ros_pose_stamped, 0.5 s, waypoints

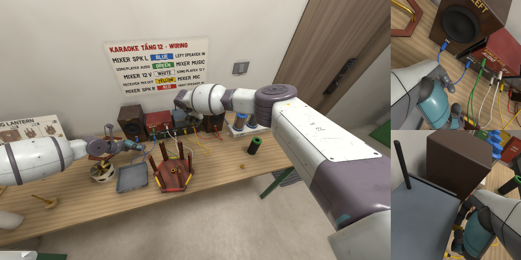R 804 20 115, 7 27 -96, 17 -95 -26, 0, tips 21 45 132, 29 72 135, 9 56 78. L 595 291 123, 12 -90 -41, -58 -40 71, 15, tips 24 -33 133, 26 -83 135, 9 -54 93. Base. Head 0 45. Camera 120 -1 742, 71 0 -71, 0 -100 0
right_pose: {position: {x: 0.8036, y: 0.0201, z: 0.1147}, orientation: {x: -0.986, y: -0.081, z: -0.045, w: 0.136}}
right_gripper: {position: 0.0000}
right_thumb: {thumb_x: 0.0210, thumb_y: 0.0448, thumb_z: 0.1318}
right_index: {index_x: 0.0288, index_y: 0.0717, index_z: 0.1350}
right_middle: {middle_x: 0.0090, middle_y: 0.0563, middle_z: 0.0782}
left_pose: {position: {x: 0.5951, y: 0.2914, z: 0.1226}, orientation: {x: 0.808, y: -0.226, z: 0.214, w: 0.500}}
left_gripper: {position: 0.0149}
left_thumb: {thumb_x: 0.0239, thumb_y: -0.0335, thumb_z: 0.1331}
left_index: {index_x: 0.0256, index_y: -0.0831, index_z: 0.1351}
left_middle: {middle_x: 0.0088, middle_y: -0.0544, middle_z: 0.0927}
base: {forward: 0.0000, left: 0.0000, turn_left: 0.000}
head: {pan: -0.001, tilt: 0.784}

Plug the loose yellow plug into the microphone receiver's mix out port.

right_pose: {position: {x: 0.8028, y: 0.0209, z: 0.1151}, orientation: {x: -0.986, y: -0.088, z: -0.047, w: 0.135}}
right_thumb: {thumb_x: 0.0249, thumb_y: 0.0481, thumb_z: 0.1304}
right_index: {index_x: 0.0282, index_y: 0.0664, index_z: 0.1321}
right_middle: {middle_x: 0.0090, middle_y: 0.0557, middle_z: 0.0785}
left_pose: {position: {x: 0.5968, y: 0.2915, z: 0.1216}, orientation: {x: 0.811, y: -0.227, z: 0.214, w: 0.496}}
left_gripper: {position: 0.0155}
left_thumb: {thumb_x: 0.0240, thumb_y: -0.0334, thumb_z: 0.1331}
left_index: {index_x: 0.0251, index_y: -0.0831, index_z: 0.1353}
left_middle: {middle_x: 0.0088, middle_y: -0.0545, middle_z: 0.0928}
head: {pan: -0.002, tilt: 0.784}
